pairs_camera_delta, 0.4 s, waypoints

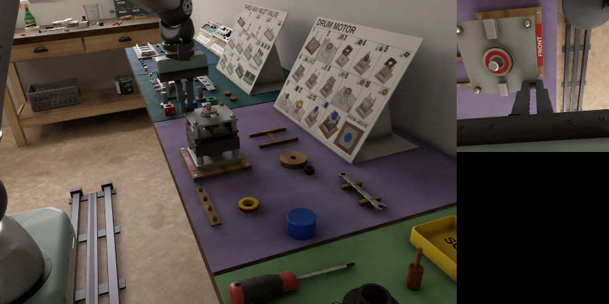R -98 -108 888, 7 89 46, -95 20 -25, 9. Camera 442, -7 -89 -46

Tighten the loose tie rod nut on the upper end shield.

position x=+0 y=+0 z=+0 rotation rx=+3.7 ry=+47.3 rz=+24.6 grip=-9
